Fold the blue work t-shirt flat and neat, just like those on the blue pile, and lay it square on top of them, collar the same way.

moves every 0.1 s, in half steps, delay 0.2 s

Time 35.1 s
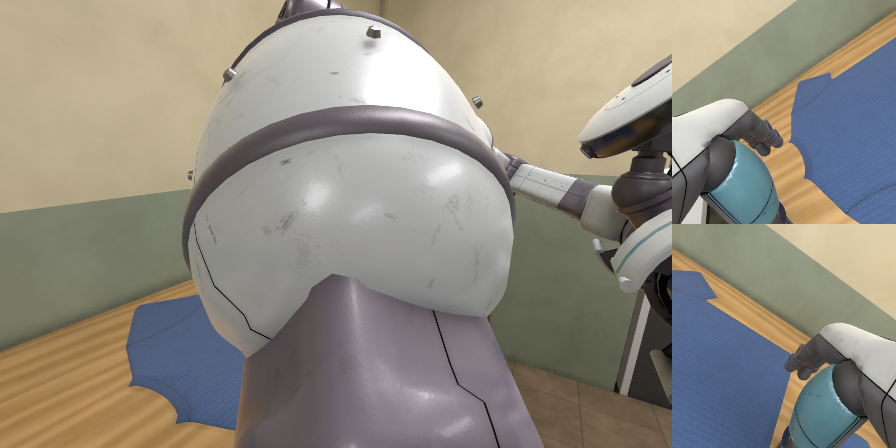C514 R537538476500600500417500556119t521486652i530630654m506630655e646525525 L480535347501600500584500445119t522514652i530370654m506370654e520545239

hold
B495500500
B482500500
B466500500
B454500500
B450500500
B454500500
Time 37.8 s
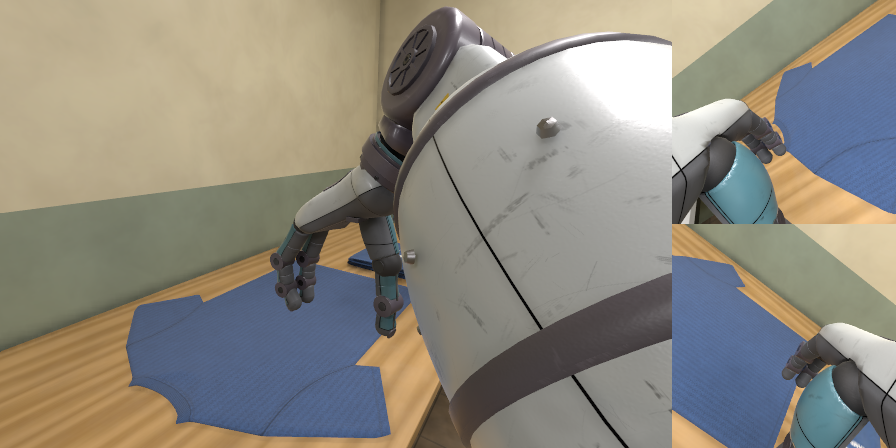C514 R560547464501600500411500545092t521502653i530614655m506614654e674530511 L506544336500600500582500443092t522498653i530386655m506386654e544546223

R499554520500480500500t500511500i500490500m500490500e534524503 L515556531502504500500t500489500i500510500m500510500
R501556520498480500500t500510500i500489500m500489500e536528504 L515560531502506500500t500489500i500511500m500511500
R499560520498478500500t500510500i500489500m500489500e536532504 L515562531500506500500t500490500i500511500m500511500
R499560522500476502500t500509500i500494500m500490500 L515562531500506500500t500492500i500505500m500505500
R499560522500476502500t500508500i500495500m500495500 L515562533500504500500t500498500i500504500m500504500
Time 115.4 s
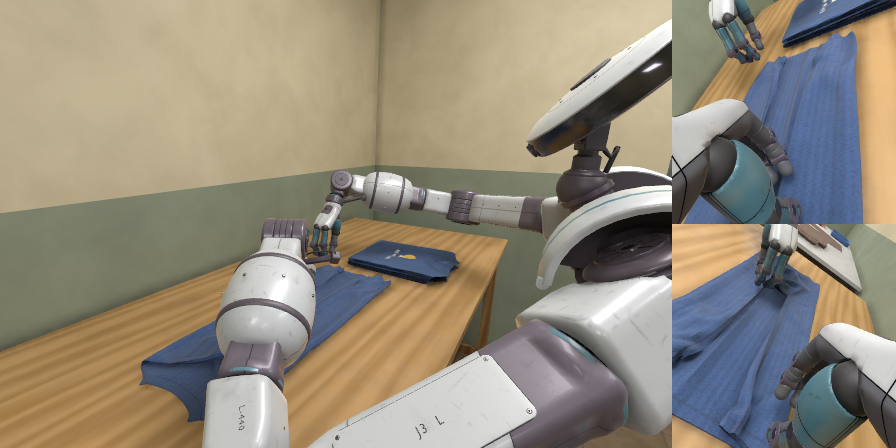C514 R498591523500600500444500417027t521534653i530582655m506582654e617554532 L485600434500600500499500400028t521466653i530418655m506417654e485585303

L543472537500514500500
L548474542500514498500
L551484549500516498500
L554492555500516500500
L557498560500518500500
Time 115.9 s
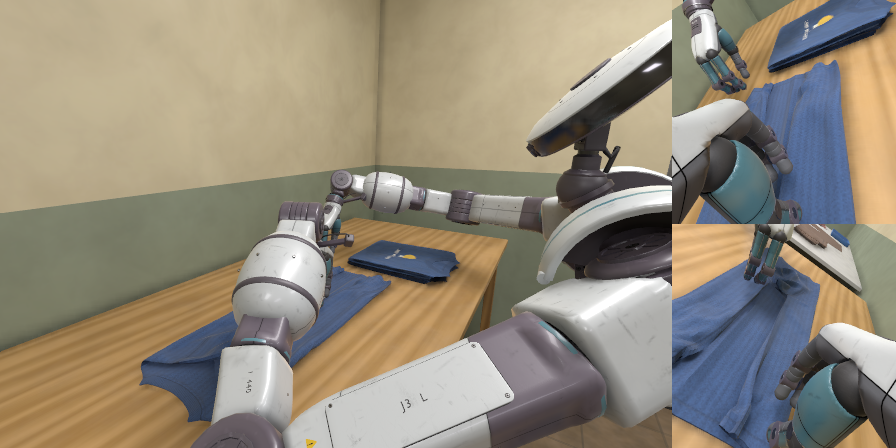C514 R498591523500600500444500417027t521534653i530582655m506582654e617554532 L495593443500600500489500401033t521468653i530415655m506415654e483584315

L561498562502518500500
L563500565502518500500e502500575
L563500565500518500500
L560502566500518500500
L562504567500518500500
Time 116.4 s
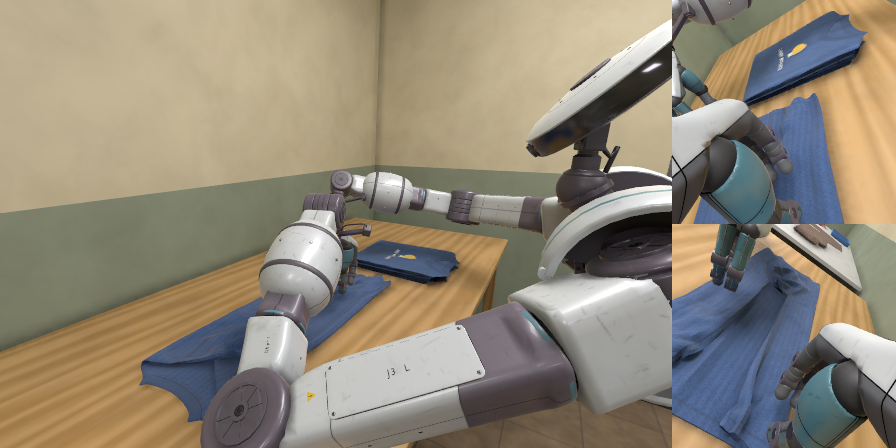C514 R498591523500600500444500417027t521534653i530582655m506582654e617554532 L511592460500600500472500404033t521469653i530415655m506415654e482586336

L558502566502518500500
L557502564502518500500
L551504559502516500500
L548506556500514498500
L542506551500512498500
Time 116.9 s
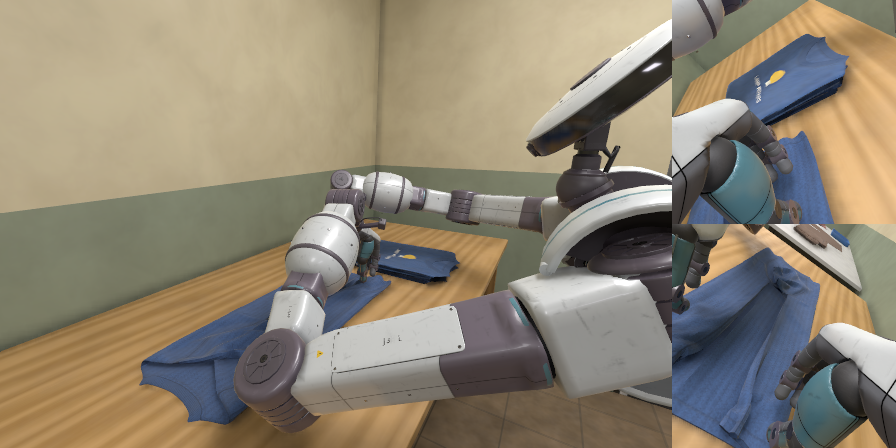C514 R498591523500600500444500417027t521534653i530582655m506582654e617554532 L528592478500600500456500410033t521469653i530415655m506415654e486586358

L537504546502510500500
L530504539502510500500
L526504530500508500500
L514502516
hold
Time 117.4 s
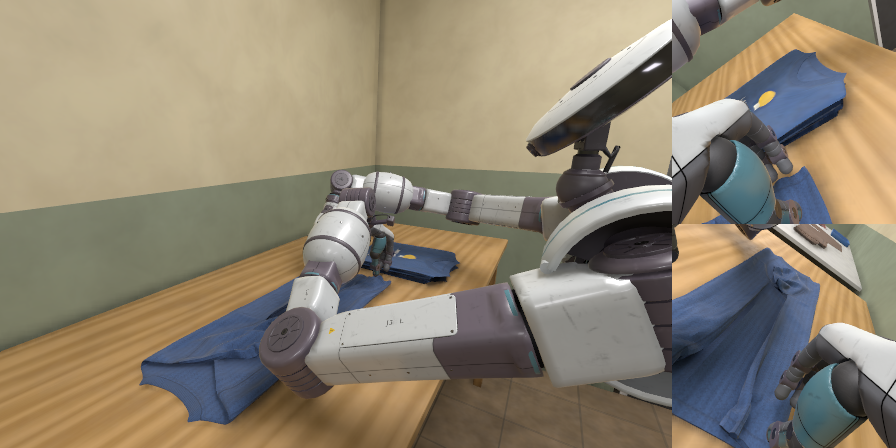C514 R498591523500600500444500417027t521534653i530582655m506582654e617554532 L538594492501600500446500416033t521469653i530415655m506415654e491586374

R498500500 L500500500502500500500
hold
R500500500
R506500503 L502500502 B500500501
R511500508500502500500 L508500503500502500500 B500499504
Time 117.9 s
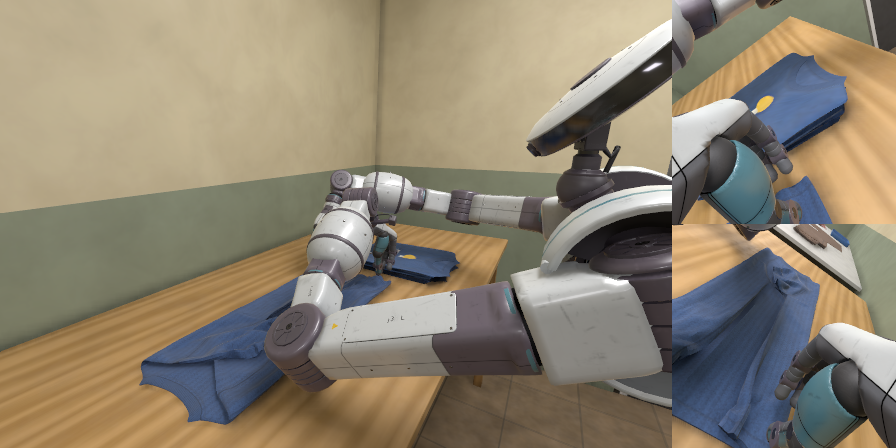C514 R497591523500600500444500417027t521534653i530582655m506582654e616554532 L540594494500600500445500417033t521469653i530415655m506415654e492585377

R515500510 L513500506 B501499506
R520500515500504500500 L517500509500504500500 B501499509
R525502518500506500500 L520500511500506500500e503492517 B501498511
R531500521500506500500 L524500514500506500500 B501497514
R537500524500506500500 L530498517500506500500 B502497515
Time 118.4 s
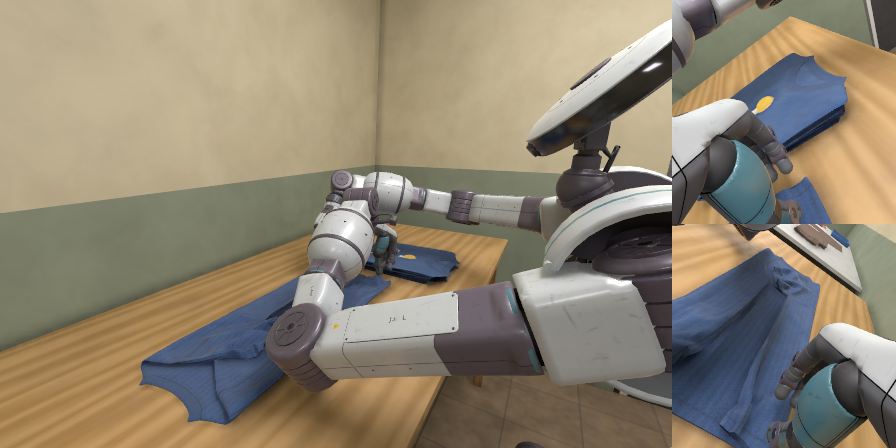C514 R498591524500600500444500417027t521534653i530582655m506582654e617554533 L541594494500600500445500417033t521469653i530415655m506415654e493585376

R540500529500506500500 L534500517500506500500 B502497517
R544502531500506500500 L536500518500508500500 B502497519
R548500532500508500500e555494513 L537500520500508500500 B502497521
R549500534500510500500e557490513 L539500520500508500500 B503497521
R551498534500510500500 L543500521500508500500 B503496522
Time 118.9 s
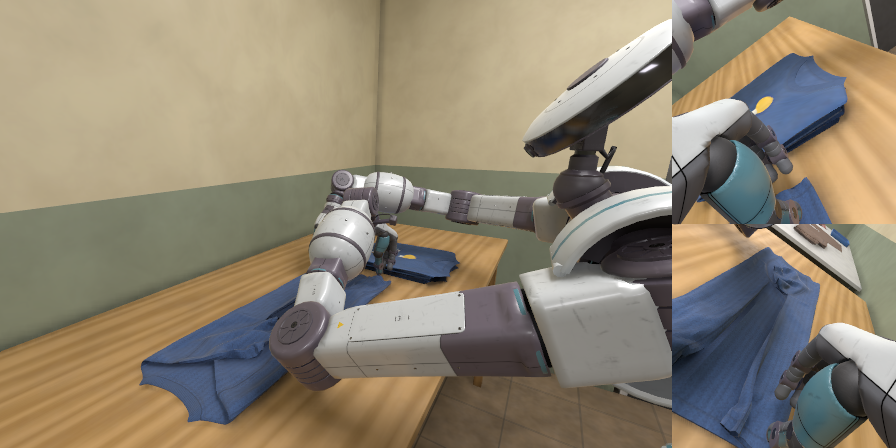C514 R498592524500600500444500417027t521534653i530582655m506582654e618555536 L541594494500600500444500417033t521469653i530415655m506415654e495584376

R553500537498508500500 L543500523500510500500 B503496523
R553502537498508500500 L545500523500510500500 B502496523
R553502537500510498500 L543500521500508500500 B502496523
R553498535500510498500 L543500521500508500500 B503497523
R551498534500508500500e555488511 L541498521500510500500 B503497523
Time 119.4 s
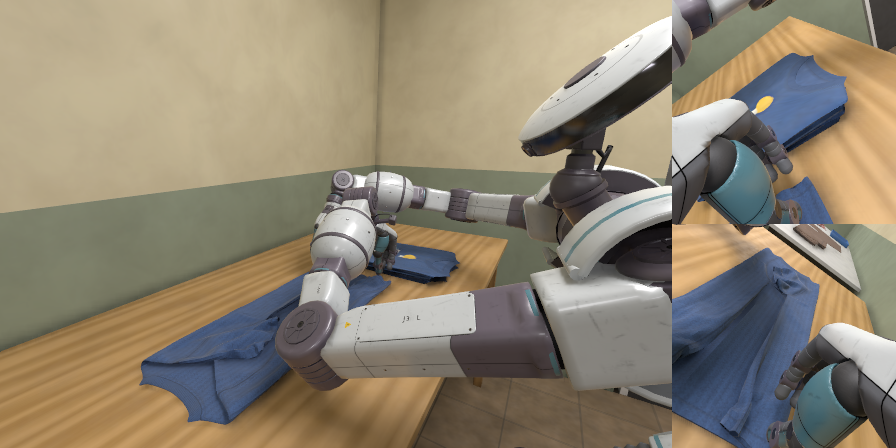C514 R498592524499600500444500417027t521534653i530582655m506582654e619554540 L541594494500600500444500417033t521469653i530415655m506415654e498583375

R547502534500508500500 L537500520500508500500 B502497521
R546500532500508500500 L537500520500508500500 B502496520
R544500529500508500500 L538500518500508500500 B502496519
R538500526498506500500 L534500517500506500500 B502497517
R533500523498506500500 L526500514500506498500 B502498515
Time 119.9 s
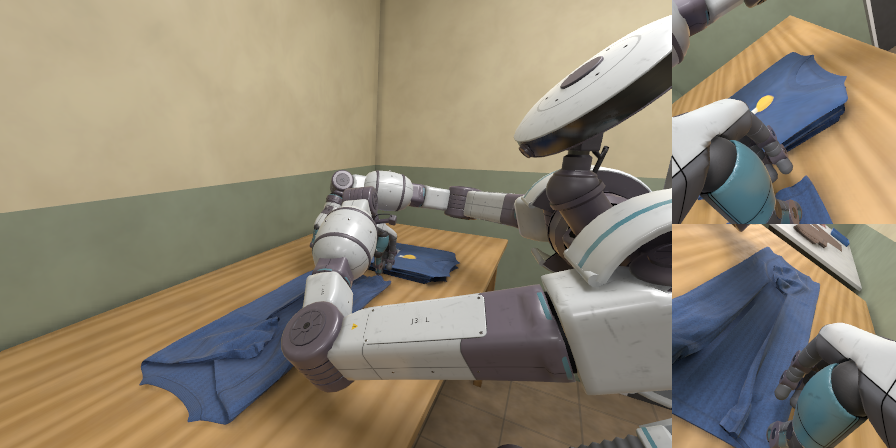C514 R498591524500600501444500417027t521534653i530582655m506582654e619552544 L540594494500600500445500417033t521469653i530415655m506415654e500583374

R529500521 L522500512502506498500 B502498513
R524502516500504500500 L521500509502504500500 B501498511
R520500513 L517500509500502500500 B501499508
R515498510500502500500 L511500506500502500500 B501499506
L504500503
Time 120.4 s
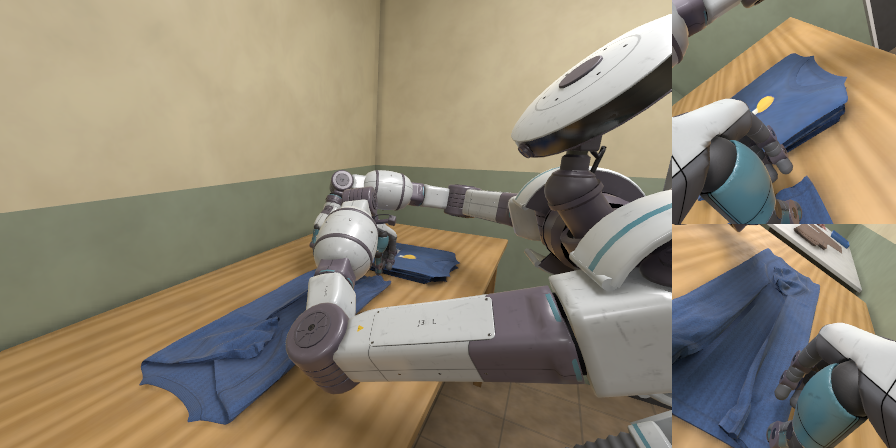C514 R498592523500600500444500417027t521534653i530582655m506582654e619551545 L540594494500600500445501417033t521469653i530415655m506415654e502583373

R502502502
L502500500
hold
hold
hold
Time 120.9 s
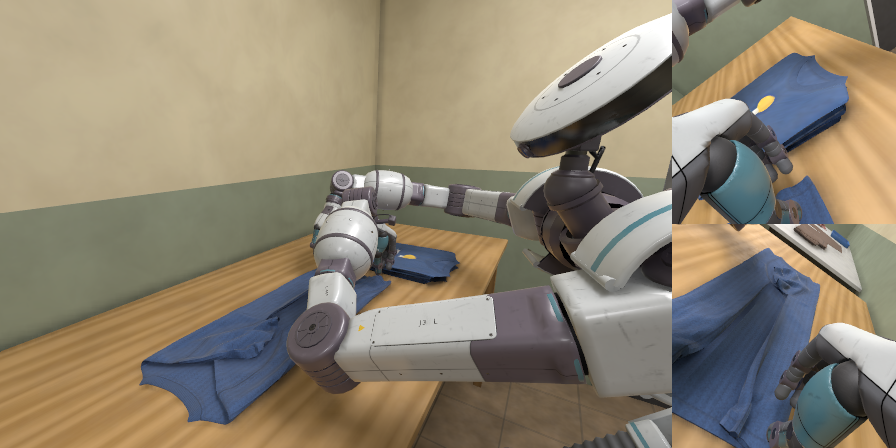C514 R498592524500600500445500417027t521534653i530582655m506582654e619550546 L540594494500600500445501417033t521469653i530415655m506415654e502583373

R498510500t500499500 L498506500e495494495
R496518499t500497500i500503500m500503500 L498514498e491488491
R496526499 L498520498e490490486
R494532497 L496524497500502500500e490492486
R494536497t500499500 L497528495e490492486
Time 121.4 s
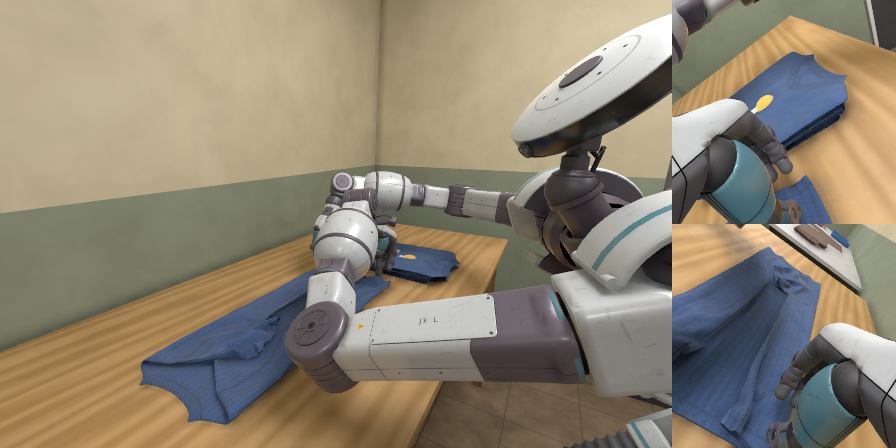C514 R497593523500600500445500417029t521533653i530583655m506583654e619551546 L540595494500600500445500417033t521469653i530415655m506415654e502582372

R494534499500502500500 L497526495e490490486
R494528499 L498520498e490488488
R496522497 L498516498500500500500e491488493
Le495492495
hold
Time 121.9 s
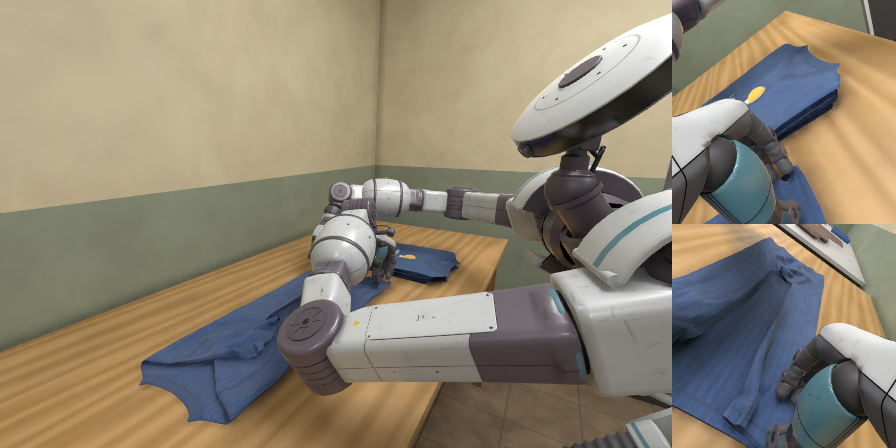C514 R496602523500600500444500417033t521531653i530585655m506585654e618553545 L540602493500600500444500417033t521469653i530415655m506415654e499579369

R500500500
hold
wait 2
L500502500
R500502500 L500504500
R500506500 L500506500
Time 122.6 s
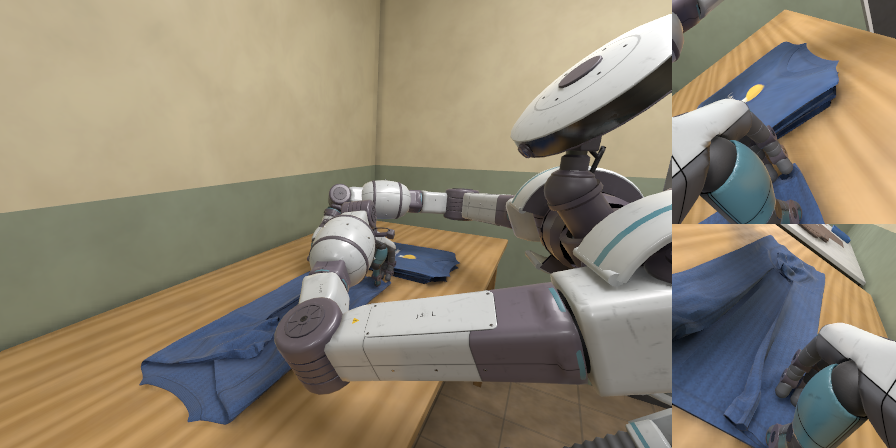C514 R496604523500600500444500417033t521531653i530585655m506585654e618554545 L540603493500600500444500417033t521469653i530415655m506415654e498578368

R500508500 L500506500
R500506500 L500506500
R500506500 L500506500
R500506500 L500506500
R500506500 L500506500
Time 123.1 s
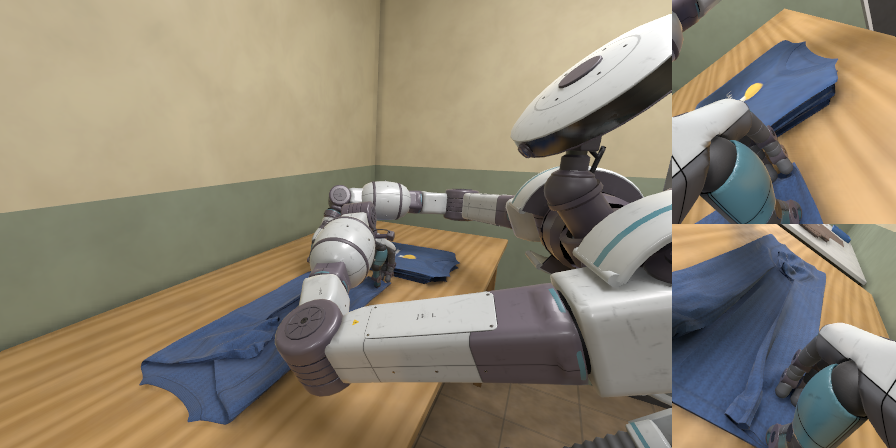C514 R496605523500600500444500417033t521531653i530585655m506585654e618554545 L540604493500600500444500417033t521469653i530415655m506415654e498579368

L500508502
R500506500i500500499 L500508502
L500506500
hold
R500508500
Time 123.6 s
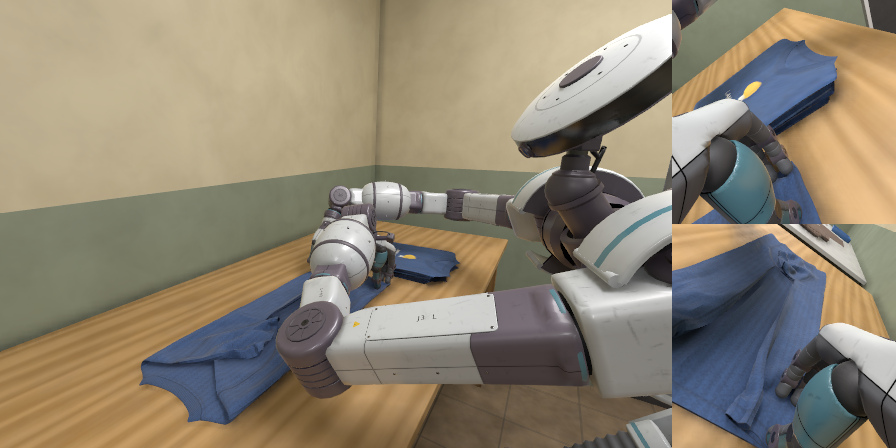C514 R496605523500600500444500417033t521531653i530585654m506585654e618554545 L540605493500600500444500417032t521469653i530415655m506416654e499580368

L500506500i500499499m500498501
Rt501500500
Ri500500501m500501501 Lm500498502
L498506500
Li500500501
Lm499497501
Rt501503500i500497500m500498500 Lt500498500m500501500
R498508498t501505500i500494500m500495500 L498508498t500496500i500503500m500505500
R497508495i500494500m500495500 L496508497t500496500i500506500
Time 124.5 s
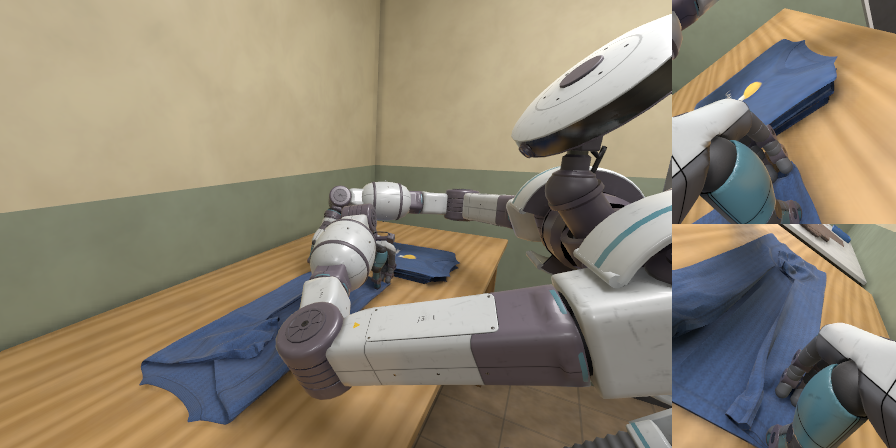C514 R496605523499600500444500417033t521531653i530585655m506585655e618554545 L540605493500600501444501417033t521469653i530415655m506416654e499580367

R495508495t500505500i500493500m500495500 L495506495t500496500i500506500
R495508495t500505500i500493500m500495500 L495506495t500496500i500506500m500504501
R495508495t500505500i500493500m500495500 L495508495t500496500i500506500
R496508497t500505500i500492499m500495500 L495508495t500496500i500506499m500504500
R496508497t500505500i500492499m500495500 L493508495t500496500i500506499m500504500
